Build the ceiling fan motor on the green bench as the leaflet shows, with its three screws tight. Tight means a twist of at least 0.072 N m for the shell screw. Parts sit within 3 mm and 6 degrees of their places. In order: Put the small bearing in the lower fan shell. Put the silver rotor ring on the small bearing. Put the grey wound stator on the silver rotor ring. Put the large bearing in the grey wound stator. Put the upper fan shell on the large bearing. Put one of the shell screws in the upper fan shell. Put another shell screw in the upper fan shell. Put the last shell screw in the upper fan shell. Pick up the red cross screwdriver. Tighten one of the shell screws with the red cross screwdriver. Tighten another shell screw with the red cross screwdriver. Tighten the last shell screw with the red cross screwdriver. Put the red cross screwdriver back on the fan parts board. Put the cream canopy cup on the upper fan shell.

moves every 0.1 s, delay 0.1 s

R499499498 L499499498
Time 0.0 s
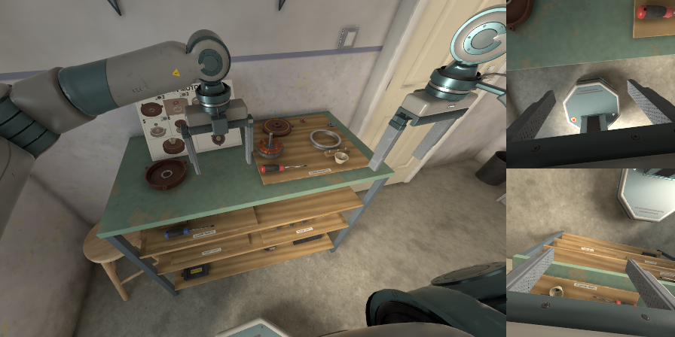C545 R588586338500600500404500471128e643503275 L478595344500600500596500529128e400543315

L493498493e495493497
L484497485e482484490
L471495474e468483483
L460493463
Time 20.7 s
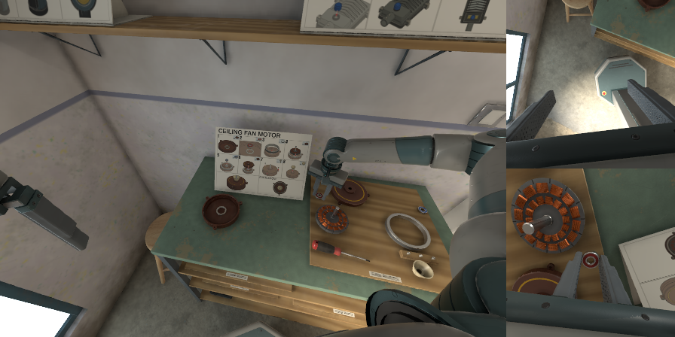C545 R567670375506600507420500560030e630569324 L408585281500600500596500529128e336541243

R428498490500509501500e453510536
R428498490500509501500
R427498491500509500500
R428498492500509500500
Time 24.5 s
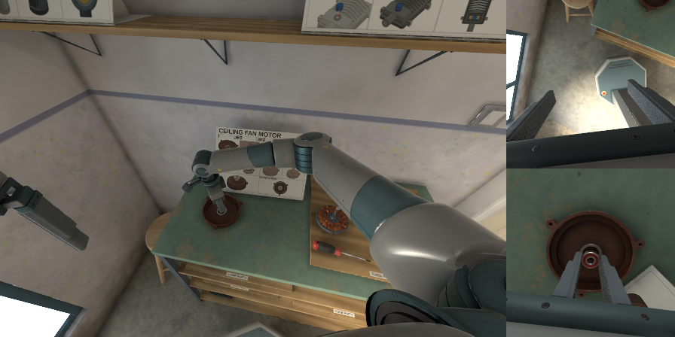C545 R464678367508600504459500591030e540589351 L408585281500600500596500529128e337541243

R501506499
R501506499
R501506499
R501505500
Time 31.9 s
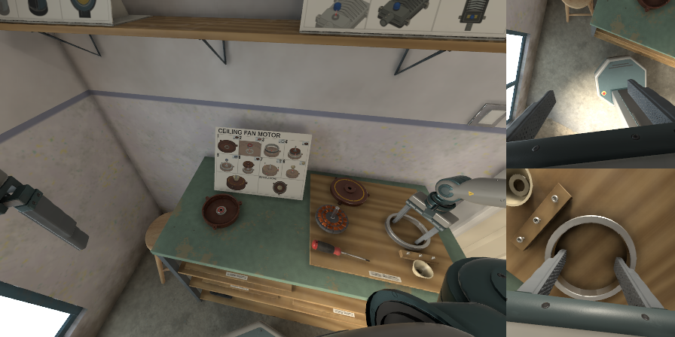C545 R651683341500600500459500591085e657558278 L408584281500600500596500529128e336541243

hold
R500499499500499500540
R500499499500497500540
R499498499500496500535
hold
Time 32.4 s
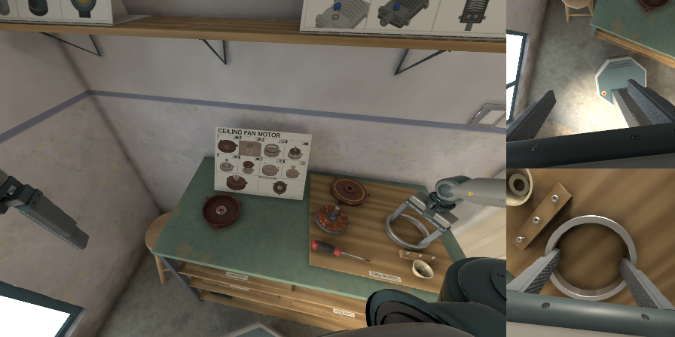C545 R651683341500600500458500591107e657558278 L408584281500600500596500529128e336541243

hold
hold
R499492499
R499480499
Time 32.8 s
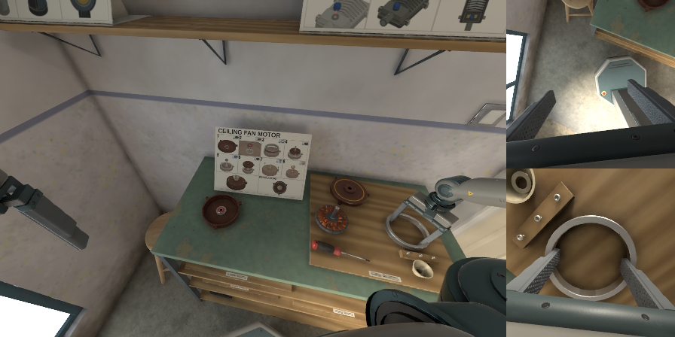C545 R651683341500600500455500589107e657558278 L408584281500600500596500529128e336541243

R497463500
R494447500
R486437500e506488473
R477434501e505492474
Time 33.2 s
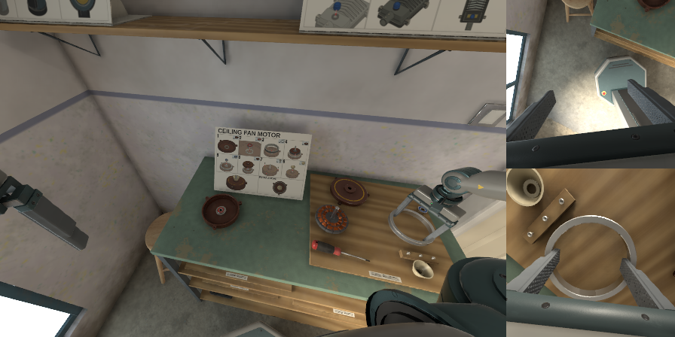C545 R649672341500600500455500589107e658555273 L408584281500600500596500529128e335541243

R465439504
R453449506500501500500
R442462507
R434477508
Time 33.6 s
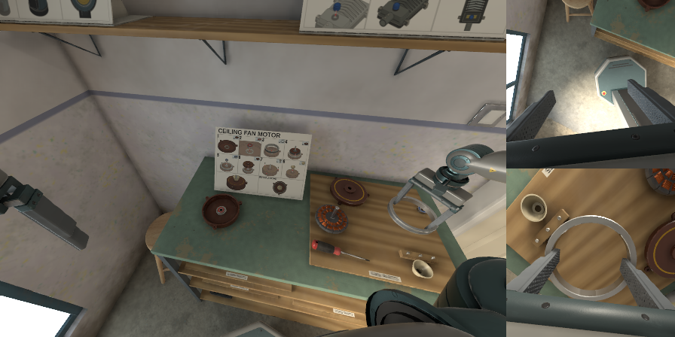C545 R638653343500600500456500590107e659553267 L408584281500600500596500529128e336541244

R429488508
R428495508
R427499508
R428500507
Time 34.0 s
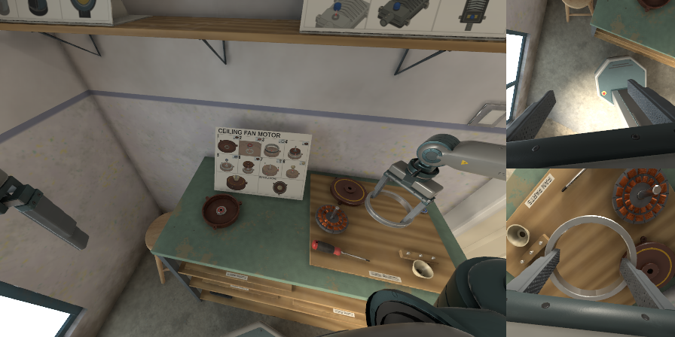C545 R616650346501600500456500590107e658554275 L408584281500600500596500529128e336541243

R427501508
R428501508
R427501508e476514555
R427501508e470515557
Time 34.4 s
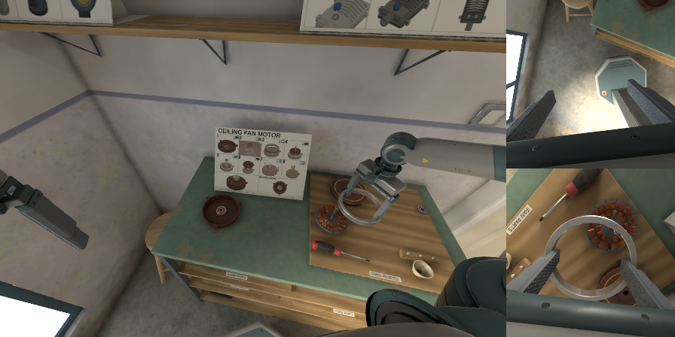C545 R592651349501600500456500590107e652560291 L408584281500600500596500529128e336541243

R427500508e466514558
R428500508500501501500e462515557
R428501507
R428500508
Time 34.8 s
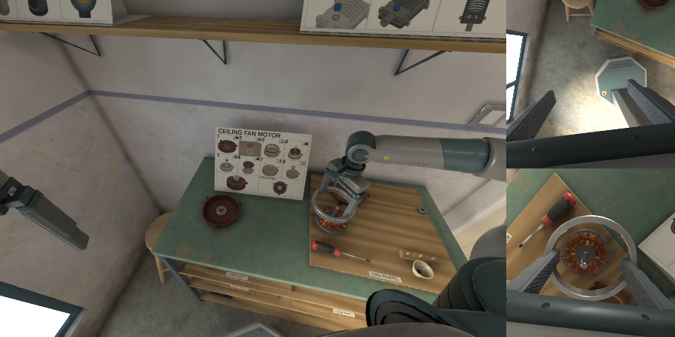C545 R569652352500600500457501590107e642565309 L408585281500600500596500529128e336541243

R428501508
R428501508
R427501508e442514549
R427501508501500500500e440511546
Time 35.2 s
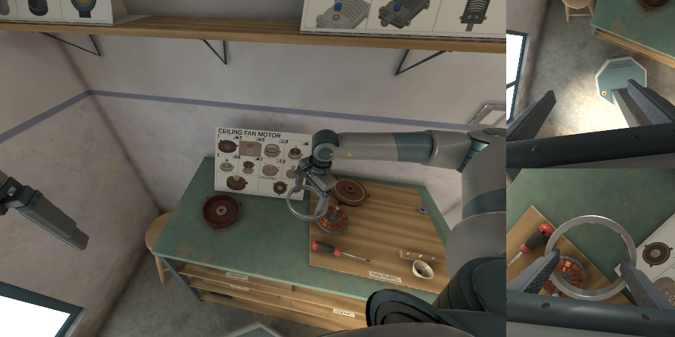C545 R546653355500600499457501590107e627570327 L408585281500600500596500529128e336541243

R427500508
R428501507
R429501507
R429501508
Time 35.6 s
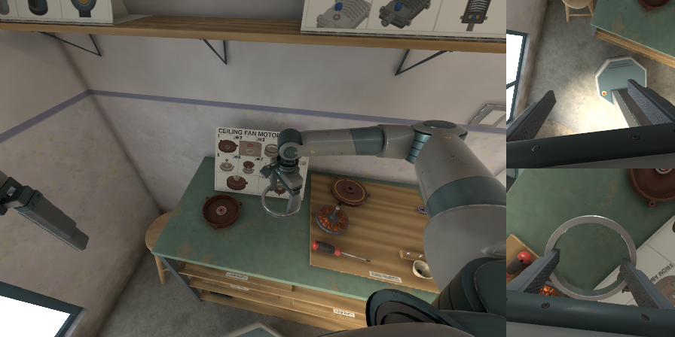C545 R522654358501600500458501591107e607574341 L408585281500600500596500529128e336541243

R429500508
R428500508
R428501508e429505518
R428503508e429505514
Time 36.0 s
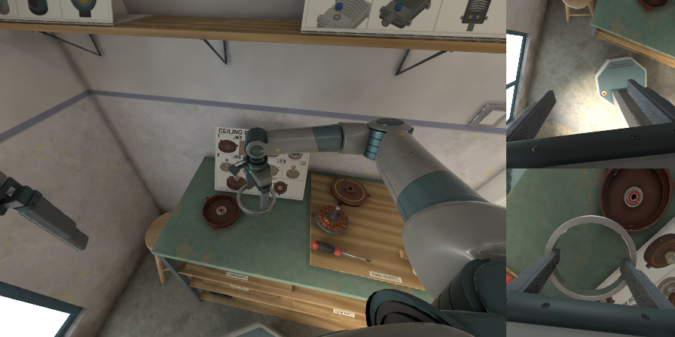C545 R499655362501600500458501591107e585578350 L408585281500600500596500529128e336541243

R430509508e430507509
R433516508501501501500
R440526507
R451538506
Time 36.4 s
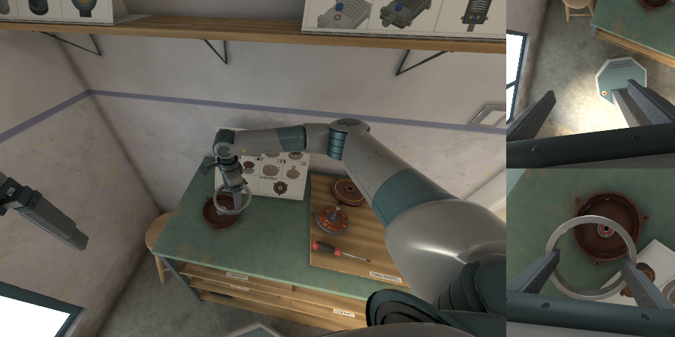C545 R476660365501600500458501591107e562580354 L408585280500600500596500529128e337541243

R466542504
R482539502
R493528501
hold
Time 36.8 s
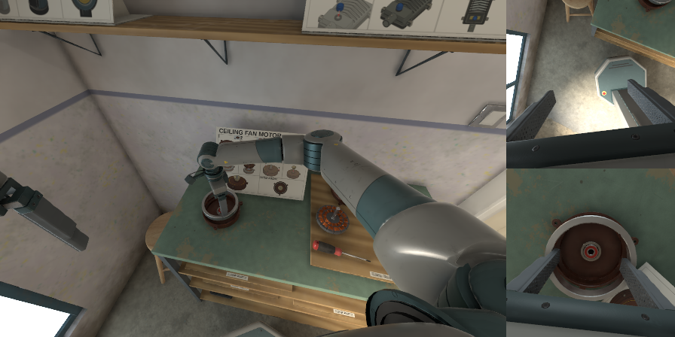C545 R464673366501600500458500591107e547588352 L408585280500600500596500529128e337541243

hold
hold
hold
hold
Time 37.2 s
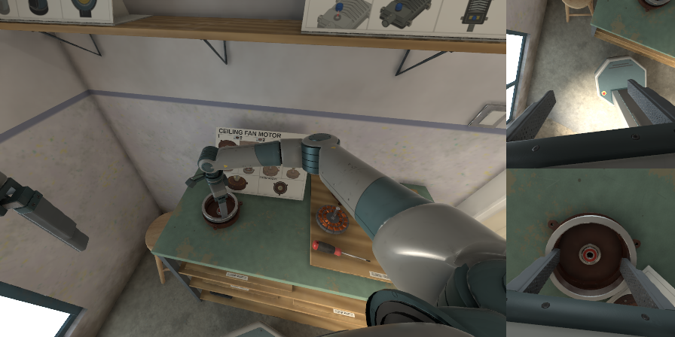C545 R464676366500600500458500591107e546590351 L408585280500600500596500529128e337541243

hold
R502498499
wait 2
R501498499
R501500499
R501503499
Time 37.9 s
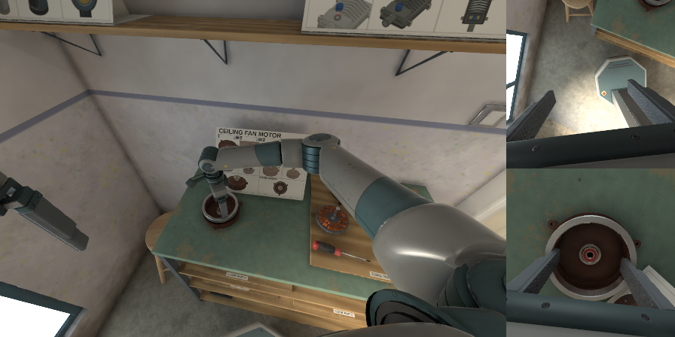C545 R464676366500600500458500591107e546590351 L408585280500600500596500529128e337541243

R502504499
R502505499
R502505499
R502505499
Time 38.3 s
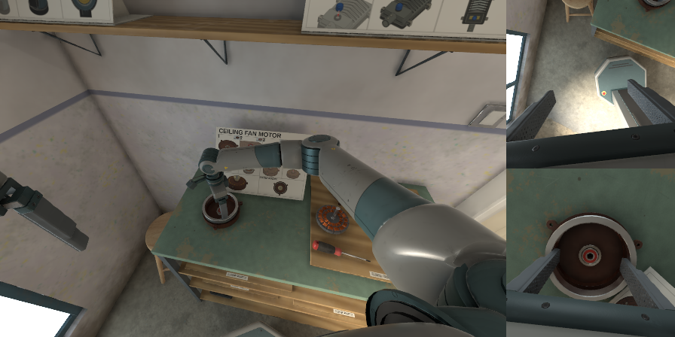C545 R464678366500600500458500591107e546591351 L408585280500600500596500529128e337541243

R501505499
R501505499
R501505499
R501504499
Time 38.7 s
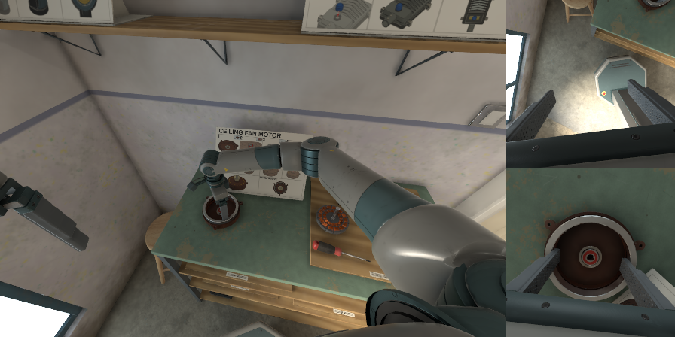C545 R464680366500600500458500591107e546592350 L408585280500600500596500529128e337541243

hold
hold
R501500500500500500500
hold
hold
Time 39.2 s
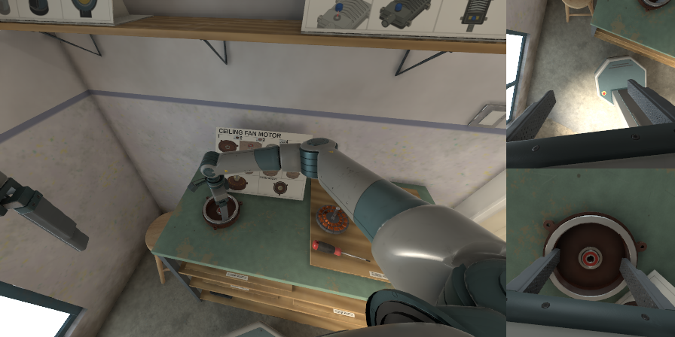C545 R464681367500600500458500591107e545593350 L408585281500600500596500529128e337541243

hold
R501499500500500500490
R501496499500500500490
R502486499500500500490
R506474498500500500460
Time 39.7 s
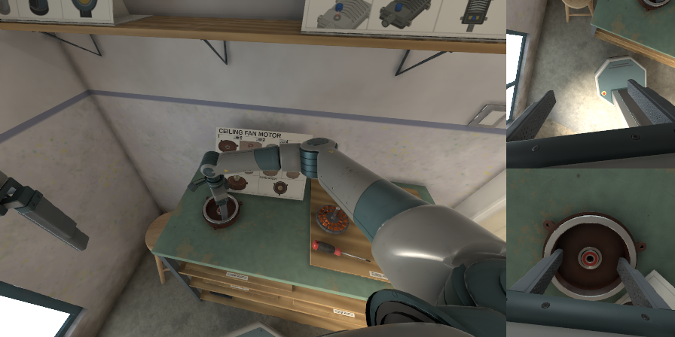C545 R464681367500600500458500591097e545593350 L408585281500600500596500529128e337541243

R521467497500500500460
R540466495500500500488
R556471493
R565477492
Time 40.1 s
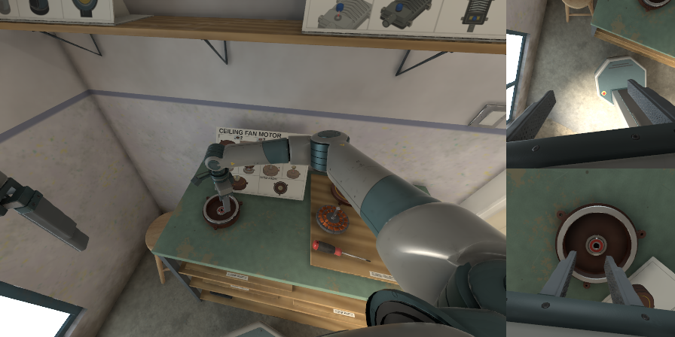C545 R472671366500600501458499591050e552588352 L408585281500600500596500529128e337541243

R569482491
R571485491
R571486490
R571487490
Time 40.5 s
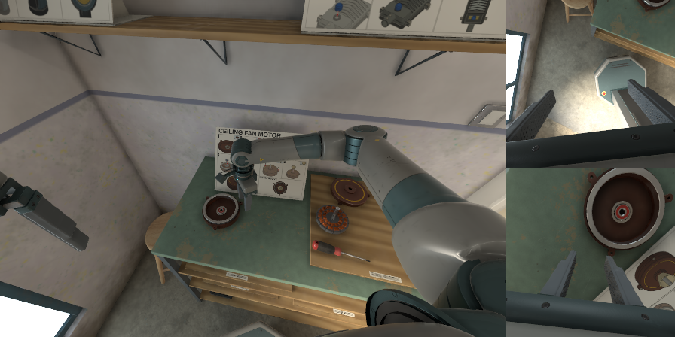C545 R493665363500600501458499591050e573584352 L408585281500600500596500529128e336541243

R571488490
R571488491
R572488491e563483475
R571488491
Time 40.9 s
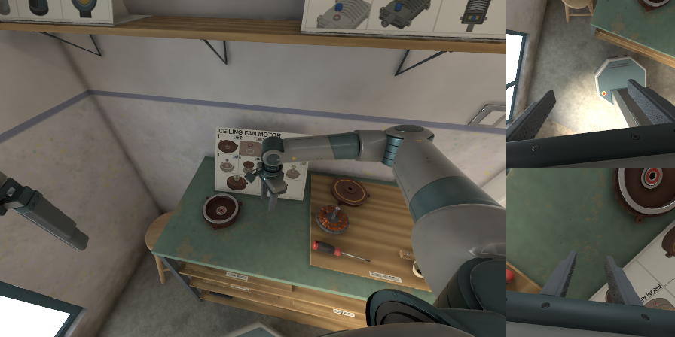C545 R516661360500600501458499591050e596580346 L408585281500600500596500529128e336541243

R571488490
R571488490
R571488491
R570488491
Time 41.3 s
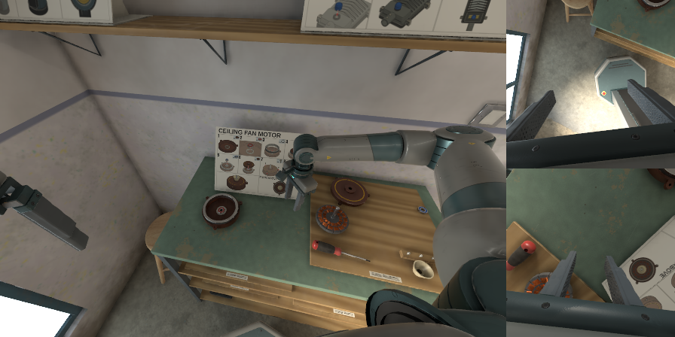C545 R539658357500600500458499591050e617574335 L408584281500600500596500529128e336541243

R570489491
R570490490
R569494490
R564499491
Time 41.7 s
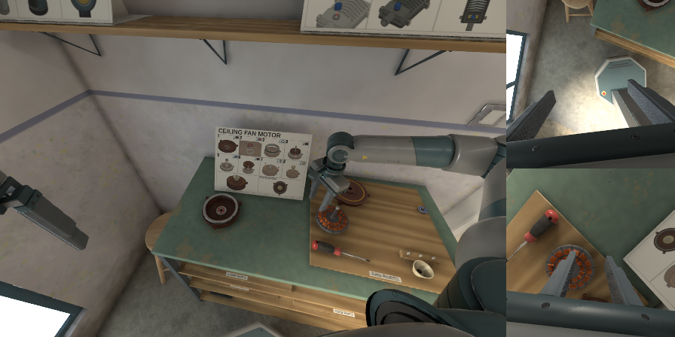C545 R562654355500600500458500591050e634569319 L408584281500600500596500529128e336541243

R550506493
R535510495
R518509497
hold
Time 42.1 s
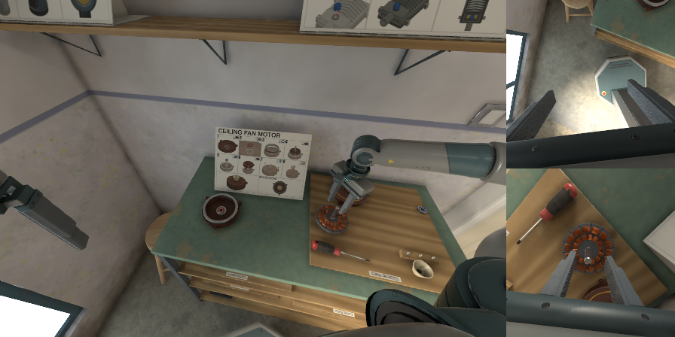C545 R577656353499600500458500591050e644565306 L408584281500600500596500529128e336541243

R502502499
hold
hold
hold
hold
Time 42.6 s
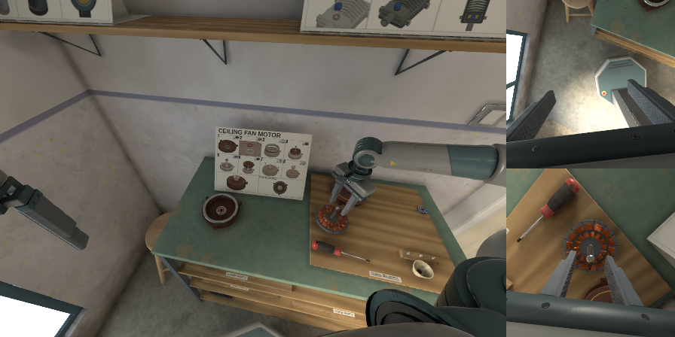C545 R579657353500600500458500591050e645565305 L408584281500600500596500529128e336541243

R499506499
R499514499
R500522498e495504507
R500525498
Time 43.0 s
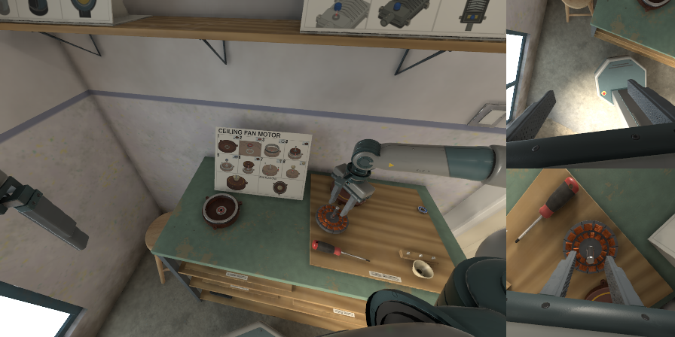C545 R579660353500600500458500591050e645566306 L408584281500600500596500529128e336541243

R500524499
R500520499
R500513498
hold
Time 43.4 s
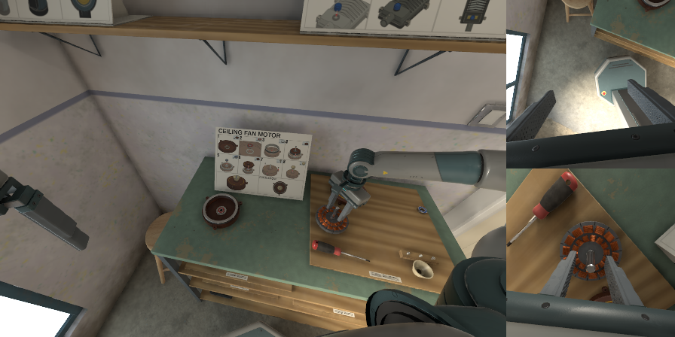C545 R579668352500600500458500591050e643568307 L408585281500600500596500529128e336541243

R500501499
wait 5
R501499499
hold
hold
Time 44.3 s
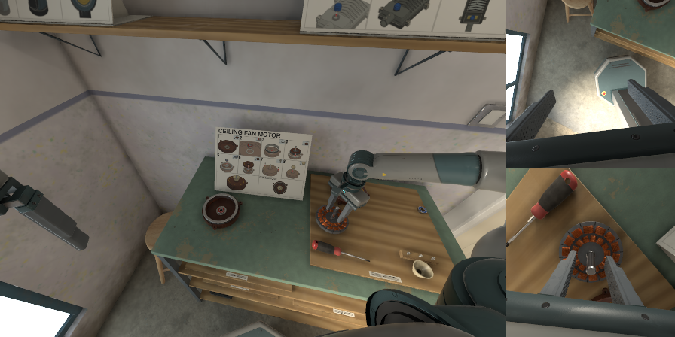C545 R579669352500600500458500591050e643568308 L408585281500600500596500529128e336541243

hold
R499499499500500500460
R499499499500500500460
R499499499500500500467
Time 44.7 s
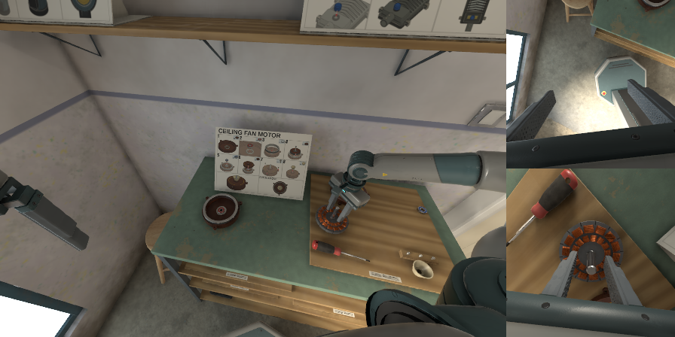C545 R579669352500600500458500591033e643568307 L408585281500600500596500529128e336541243

R500499499
R500497499
R500487499
R496476499
R480467502
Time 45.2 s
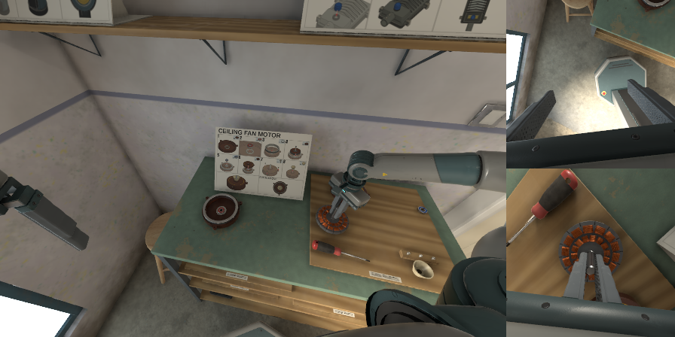C545 R579669352500600499458501591014e643568307 L408585281500600500596500529128e336541243

R460465504
R442468505
R432475507e462508546
R429483508e455511549
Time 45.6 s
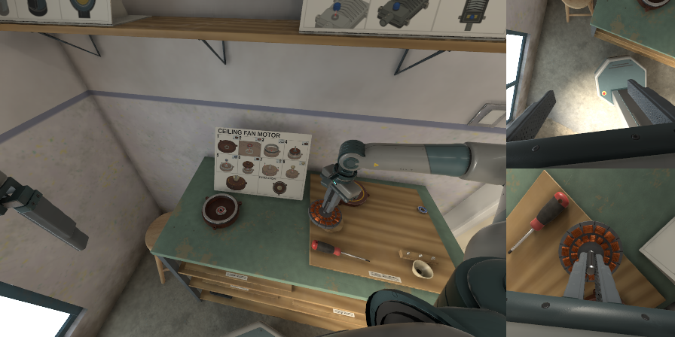C545 R567660354500600500458501591014e639568313 L408584281500600500596500529128e335541243

R429490508e449511550
R429493507e448511547
R429493506e444510545
R429494506e441510542
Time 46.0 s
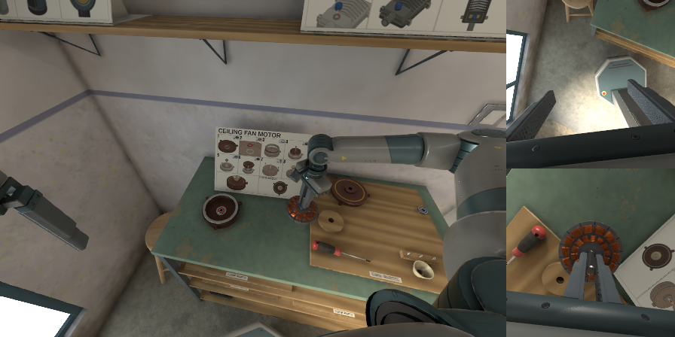C545 R544658356501600500458501591014e625572328 L408585281500600500596500529128e336541242

R429493507e438510539
R429494507e435509536
R428494507e435508532
R429494506e435507528
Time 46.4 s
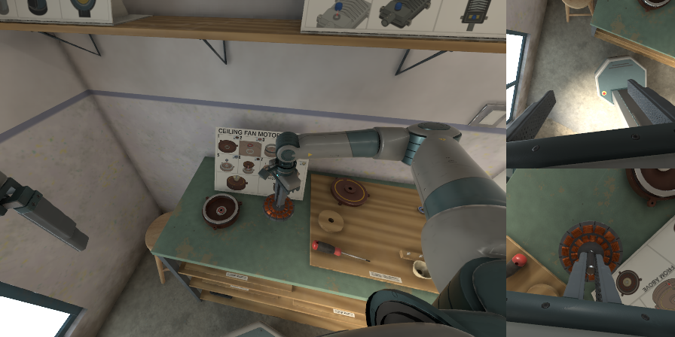C545 R521658360501600500458501591014e605576341 L408585280500600500596500529128e336541242

R430494506e432504525
R430493506e432504521
R430494507e431504517
R430495507e431505513
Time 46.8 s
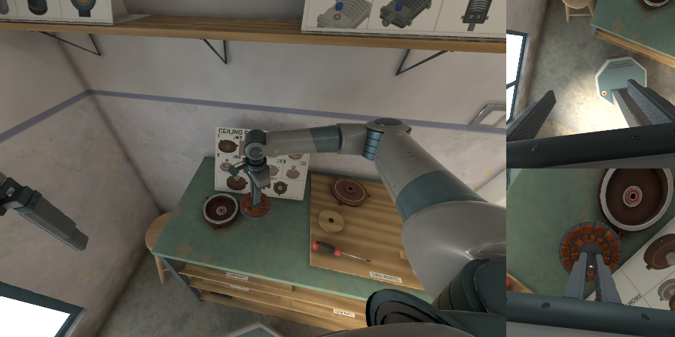C545 R498658362501600499458501591014e584578350 L408585280500600500596500529128e336541242

R430496507e431505509
R433500506e432506505
R438503506e436504502
R453508504e449507499
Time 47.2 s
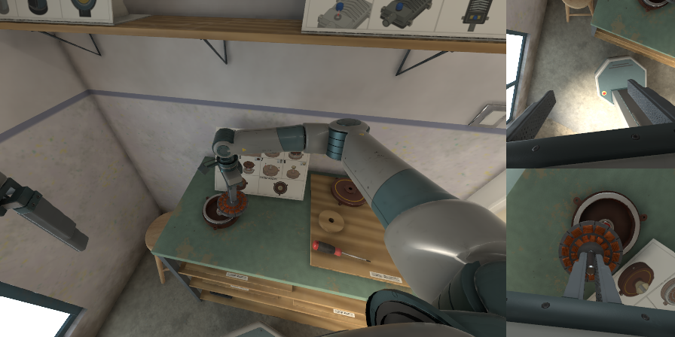C545 R475659365501600499458501591014e562580354 L408585280500600500596500529128e337541242

R469510503e465509497
R485507501e481505498
Re490502499
hold
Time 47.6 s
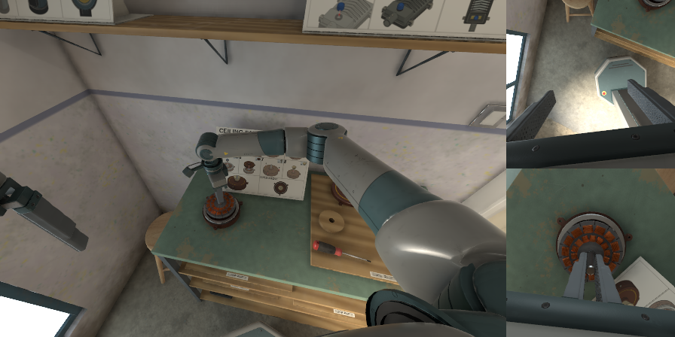C545 R465663366500600500458500591014e549583353 L408585280500600500596500529128e337541242

hold
hold
hold
hold
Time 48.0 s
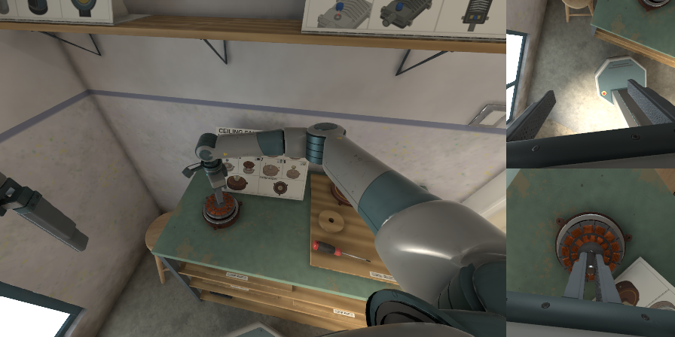C545 R464663366500600500458500591014e548583353 L408585280500600500596500529128e337541242

R502495499
R503494499
R504494499
hold
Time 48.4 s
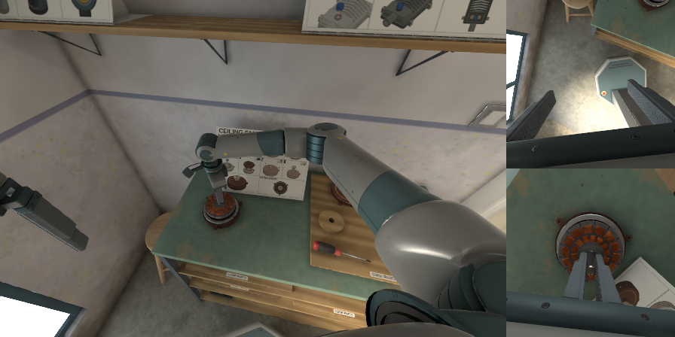C545 R465663366500600500458500591014e548583353 L408585280500600500596500529128e337541242

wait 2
R501495498
R500497498
R500499498
R500501499
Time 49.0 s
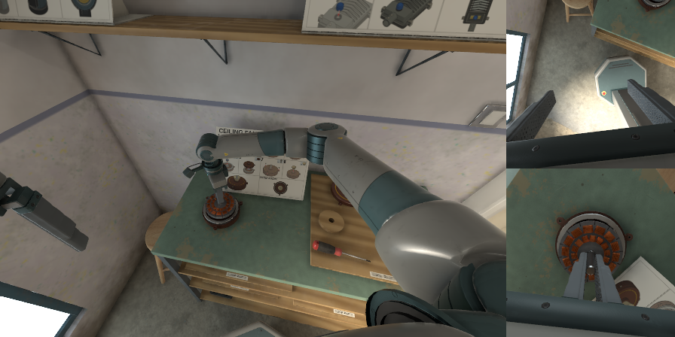C545 R465664366500600500458500591014e548583353 L408585280500600500596500529128e337541242

R500501499
R501501499
R501501498
R502502499
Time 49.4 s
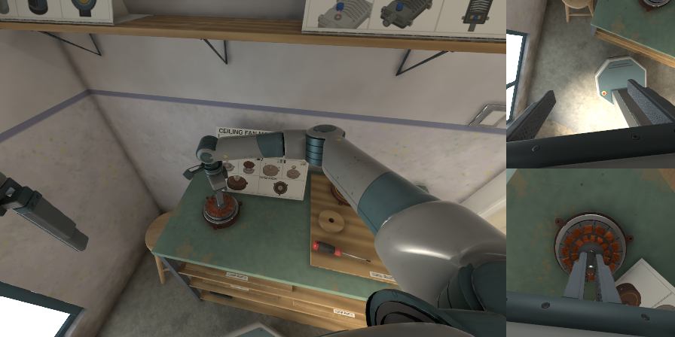C545 R465666366500600500458500591014e548584353 L408585280500600500596500529128e337541242

R501502499
R501502499
R501501499
R501501499
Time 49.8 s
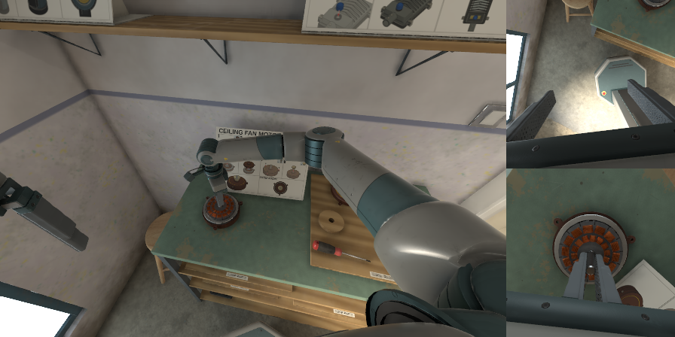C545 R465668366500600500458500591014e547586352 L408585280500600500596500529128e337541242

R501501499
R501502499
R501501498
R501499498
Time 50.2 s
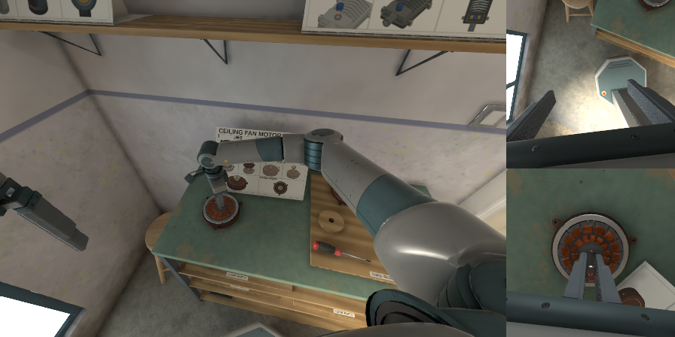C545 R465671366500600500458500591014e547587352 L408585280500600500596500529128e337541242

hold
hold
R501500499500500500540
R501499499500500500540
R502498499500500500540
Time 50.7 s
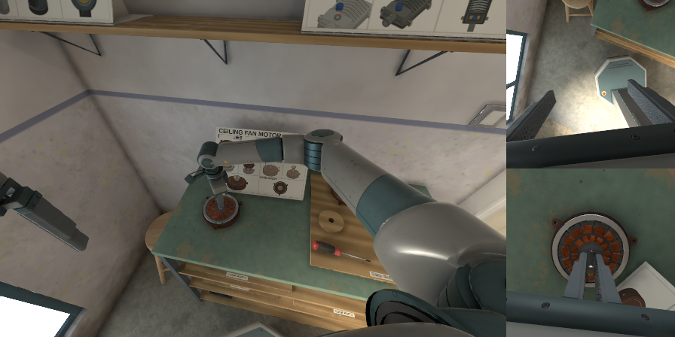C545 R464671366500600500458500591016e547587352 L408585280500600500596500529128e337541242

R503496499500500500513
R505487499
R510477499
R527473499500501500500
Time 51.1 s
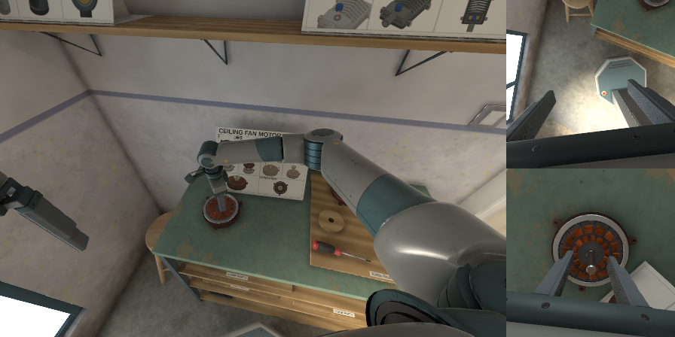C545 R465670367500600500458500591060e547587353 L408585281500600500596500529128e337541243

R547477499
R564485499
R572492499499501500500
R575498499
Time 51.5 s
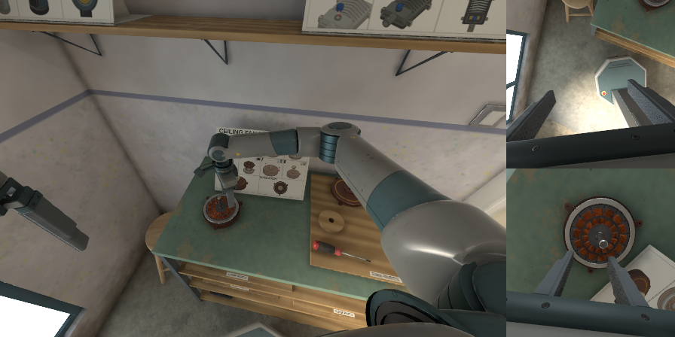C545 R477662366500600501459499591060e560582354 L408585281500600500596500529128e337541243

R575502498499501500500
R574503498
R574503498500501500500e565492482
R574503499
